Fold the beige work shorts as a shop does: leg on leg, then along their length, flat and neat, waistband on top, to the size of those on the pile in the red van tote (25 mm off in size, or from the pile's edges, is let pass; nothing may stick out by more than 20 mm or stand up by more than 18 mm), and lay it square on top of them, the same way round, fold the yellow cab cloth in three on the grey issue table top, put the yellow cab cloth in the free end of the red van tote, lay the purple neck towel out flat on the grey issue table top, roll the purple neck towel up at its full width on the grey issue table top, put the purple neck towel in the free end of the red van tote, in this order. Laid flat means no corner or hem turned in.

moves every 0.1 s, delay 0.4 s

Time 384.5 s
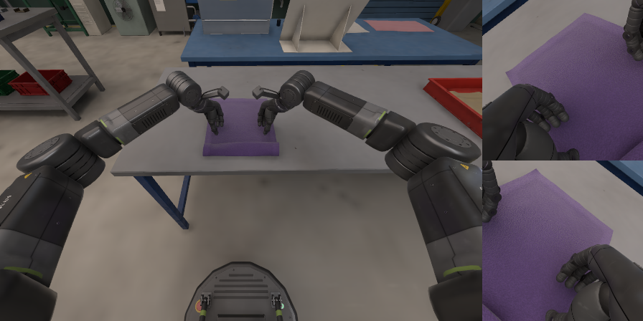C553 R524617375485598485481512598038t515520624i521573625m504574626r487574622l472575609e590566300 L480617375515598485481488403038t515479624i521427625m504427625r487426622l472424609e415572300 E500546

Re493491497 L499498499e506490496
R500498499e494493498 Le505492497
R500498499e496495499 L500498499
Re497498500
hold
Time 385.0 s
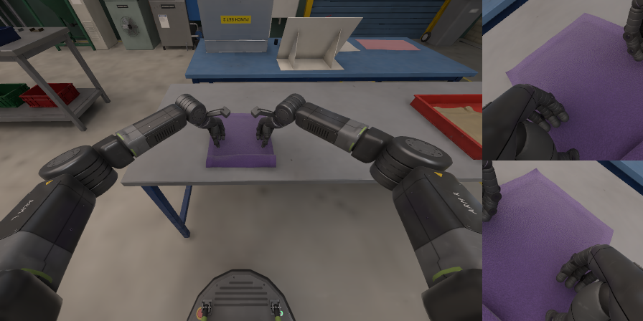C551 R524628381485598485481512597038t515520624i521573625m504574626r487574622l472575609e586572303 L480628381515598485481488403038t515479624i521427625m504427625r487426622l472424609e418577302 E500546

hold
hold
hold
R500498498 L500498498
R500498496 L500498496 B502500500
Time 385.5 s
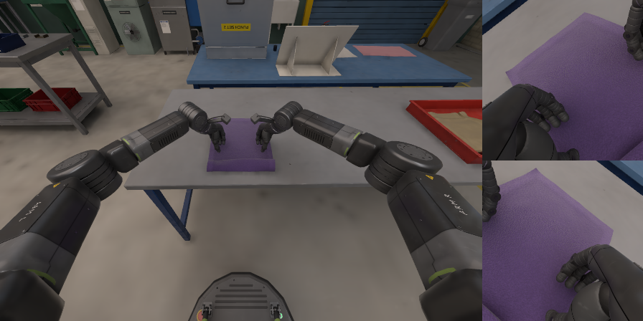C550 R524631382485598485481512598038t515520624i521573625m504574626r487574622l472575609e586573304 L480631382515598485481488403038t515479624i521427625m504427625r487426622l472424609e419579303 E500546

R500498494 L500498494 B504500500
R500499493 L500499493 B506500500
R500500492 L500499492 B507500500
R501499489 L500499489 B509500500
R501498487 L500498487 B511500500
R500498486 L500499486 B512500500
R500499485 L501499485 B513500500
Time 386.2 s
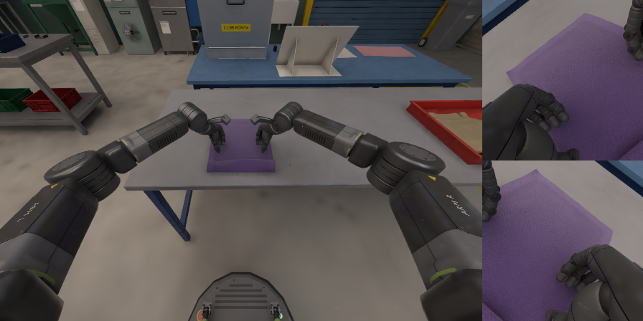C550 R524631380485598486481511598038t515520624i521573625m504574626r487574622l472575609e588574304 L480631380515598485481488403038t515479624i521427625m504427625r487426622l472424609e417579303 E500546

R500499483 L500499483 B514500500
R500499482 L500498482 B515500500
R500499481 L500499482 B516501500
R500499481 L500499481 B517501500
R500499481 L500499481 B517500500
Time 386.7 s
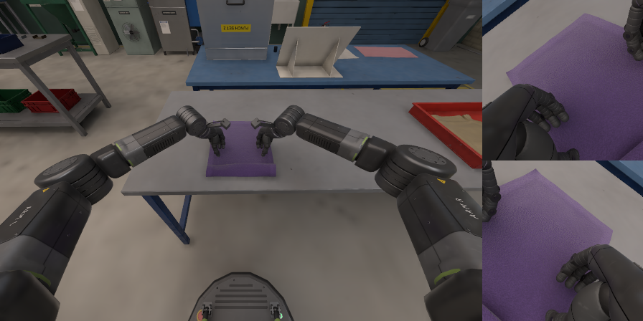C550 R524631374485598486481511598038t515520624i521573625m504574626r487574622l472575609e592574302 L480631374515598485481488403038t515479624i521427625m504427625r487426622l472424609e412580301 E500546

R500499481 L500499480 B517500501
R501499480e510497495 L501498480 B517500501
R501498480 L500498481 B516500500
R500498482 L500499482 B515500500
R500499482 L501499482 B515500500
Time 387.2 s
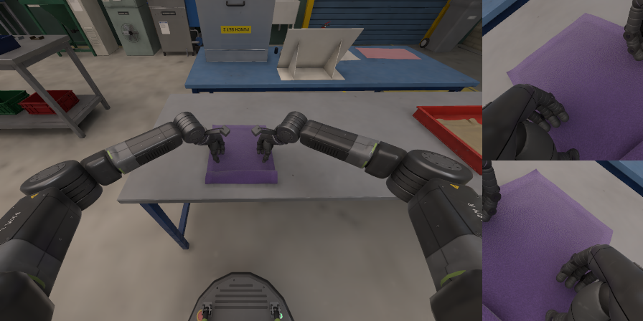C550 R524631366485598486481511598038t515520624i521573625m504574626r487574622l472575609e598575299 L480631365515598485481488403038t515479624i521427625m504427625r487426622l472424609e407581297 E500546

R500499483 L500499483 B514500500
R500499485 L500499485e493498496 B513500500
R500499486 L500499486 B512500500
R500498487 L500498487 B511500500
R501499489 L501499489 B509500500
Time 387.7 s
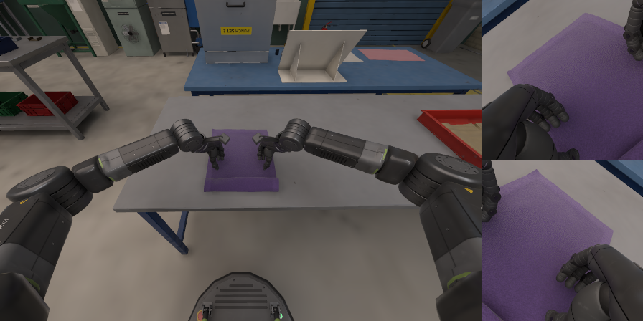C550 R524631357485598486481511598038t515520624i521573625m504574626r487574622l472575609e602574296 L480631357515598485481488402038t515479624i521427625m504427625r487426622l472424609e403582294 E500546

R500499491 L500499491 B507500500
R500499493 L500499493 B505500500
R500499495 L500499495 B503500500
hold
R500499498 L500499498
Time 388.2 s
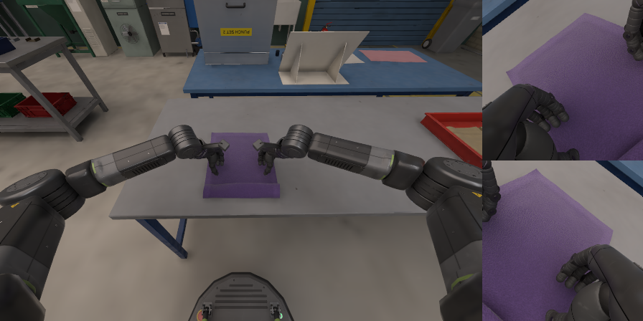C550 R524631351485598486481511598038t515520624i521573625m504574626r487574622l472575609e605575293 L481631351515598485481488403038t515479624i521427625m504427625r487426622l472424609e400582292 E500546

hold
hold
hold
R500497494502500500500 L500497494502500500500
R500494488505500500500 L501495488505500500500
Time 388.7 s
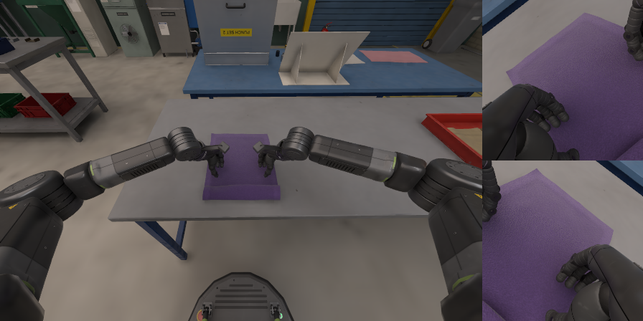C550 R524631350485598485481512598038t515520624i521573625m504574626r487574622l472575609e605575293 L480631350515598485481488403038t515479624i521427625m504427625r487426622l472424609e400582292 E500546

R500493479508500500500 L501493480508500500500
R499493473509500500500t500498500i500502500m500502500r500502500l501503500 L501493474509500500500t500503500i500498500m500498500r500498500l500498500
R500495470508500500500 L500495472509500500500
R500497470507500500500i500502500r500502500 L500498471507500500500i500498500m500498500
R500499471506500500500t500497500i500502500m500502500r500503500l500502500 L501499471506500500500t501503500i500498500m500498500r500498500l500498500
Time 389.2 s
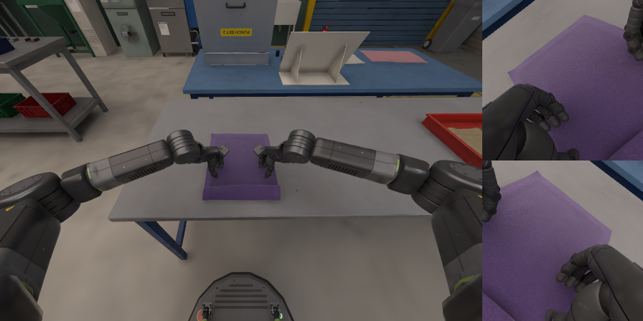C550 R524630346485598491481506598038t515520624i521573625m504574626r487574622l472575609e607575291 L481630346515598491481494402038t515479624i521427625m504427625r487426622l472424609e398583289 E500546

R500500471505500500500i500502500e508504491 L501499471505500500500i500498500m500498500r500498500l500498500
R500500476504500500500t500497500i500502500m500502500r500503500l500502500 L500499475504500500500t500502500i500498500m500498500r500497500l500498500
R500499481503500500500 L500499481503500500500
R500499489 L500499489t500501500i500499500m500499500
Le499497500
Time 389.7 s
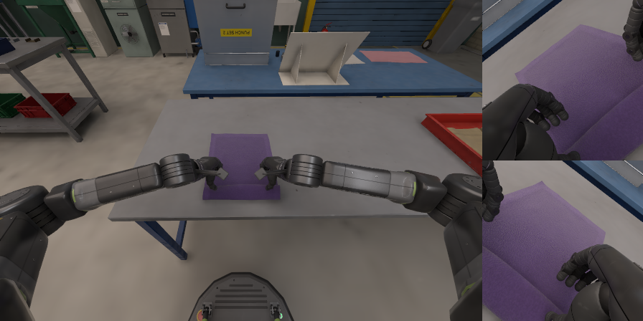C550 R524629333485599503481494598045t515517624i521577625m504577626r487577622l473579610e613578285 L481629333515599503481506402045t515483624i521423625m504423625r487423622l472421609e393586284 E500546

hold
hold
hold
hold
R500501497503500500500t500501500i500499500m500499500r500498500l500499500 L500501496503500500500t500499500m500501500r500502500l500501500
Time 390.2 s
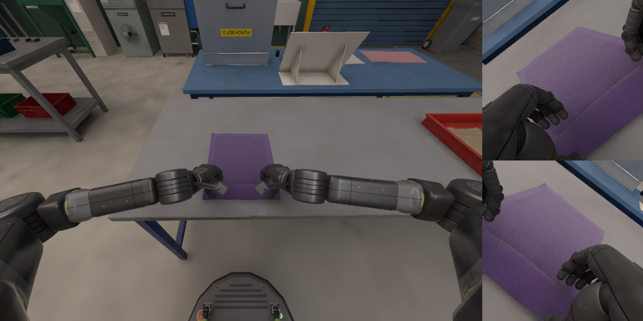C550 R524629329485599505481492598047t515515624i521578625m504578626r487579622l473580610e614579284 L481629329515599506481508402048t515484624i521422625m504422625r487421622l472420609e391586282 E500546

R500504494507500500500t500504500i500497500m500497500r500497500 L500504493507500500500t500497500i500503500m500503500r500503500l500503500
R500508490511500500500t501505500i500498500m500499500r500496500l500497500 L500508491511500500500i500502500m500501500r500504500
R500510490513500500500t501509499i500496499m500498499r500495500l500495500 L500509491513501500500t500492499i500504499m500502499r500505500l500504500
R500511493511500500500t500503500i500496500m500496500l500497500 L500512494511500500500t500496500i500504500m500504500
R500512497507500500500t500502500i500498500m500498500r500495500l500494500 L500512497508500500500t500498500i500502500m500502500r500505500l500505500
R500508499505500500500m500499500l500499500 L500509499505500500500r500502500l501503500
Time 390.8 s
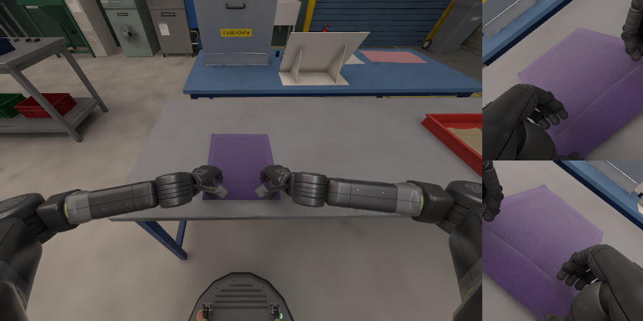C550 R524630327485598511481487597044t515517624i521576625m504576626r487577622l473579610e614582282 L481630327515598511481514403045t515483624i521423625m504424625r487423622l472422609e391589280 E500546

R500505500504500500500t500504500i500496500m500495500r500495500l500496500 L500504499504500500500t500497500i500504500m500505500r500505500l501505500
R500503499503500500500m500495500l500496500 L500501500503500500500m500505500
R500502500503500500500t500504500i500495500r500495500 L500500501503500500500t500496500i500504500m500505500r500505500l500505500
R500502501502500500500t500504500i500496500m500496500l500495500 L500499502503500500500t500496500i500504500m500505500r500504500l500504500
R500500502503500500500t500504500i500496500m500496500r500495500l500495500 L500499501503500500500i500504500m500505500r500505500l500505500
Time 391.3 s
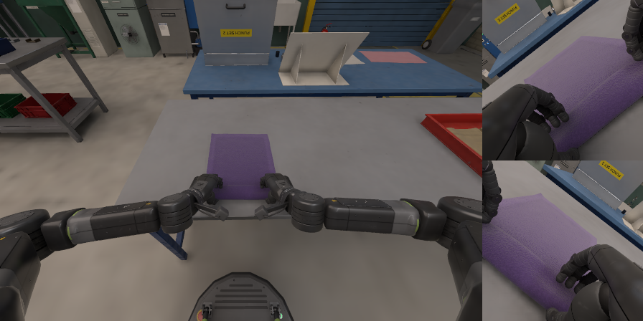C550 R524635326485596525481472594036t515522624i521573625m504574625r487571622l473573610e614588279 L481635326516596525481528406037t515478624i521427625m504426625r487429622l472427609e390594275 E500546

Rt500504500i500496500m500496500l500495500 L500498501t500496500i500504500m500505500l500504500
R500498500t500504500i500496500m500496500r500495500l500494500 Lt500496500i500504500m500505500r500505500l500504500
R500497501t500504500i500496500m500495500 L499498501t500496500i500504500m500505500l500504500
R500497501499500500500t500504500i500495500m500495500r500496499l500496500 L500498501t500496500i500504500m500505500r500504500l500504500
R500498501t499505500i500495500m500495500 L500497501499500500500t499496500i500504500m500504500
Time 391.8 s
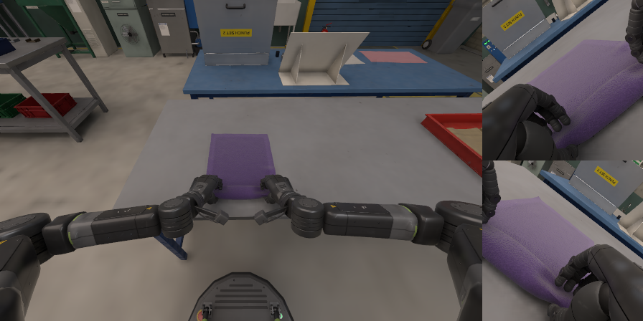C550 R524635327485594530481467593022t515529624i521565625m504566625r487563622l472566610e614589278 L481635327516594530481532407024t515473624i521434625m504435625r487437622l473435609e390595274 E500546

Rt500502500i500499500m500499500r500496500l500497500 Lt499496500i500505500
R500499500t500507498i500497499m500498499r500496500l500496500 Lt500495500
Rt501511497i500495499m500497499r500496500 Lt500496499i500502499m500503499r500505500l500505500
Rt501511496i499494498m500496499 Lt501491497i500504498m500505498r500506500l500506500
Lt501488496i499506498m500505498
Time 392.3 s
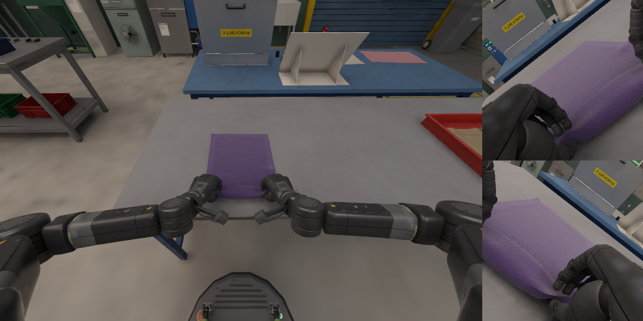C550 R524635327485594530481468593009t515534625i521558625m504559625r487558621l472560610e614589278 L481635327516594529481532407012t515468624i521440625m504442626r487442622l473440609e390594275 E500546

Rt500509497r500498500l500499500
Ll500501500
L499500500
Lt500492497
Lt500493498
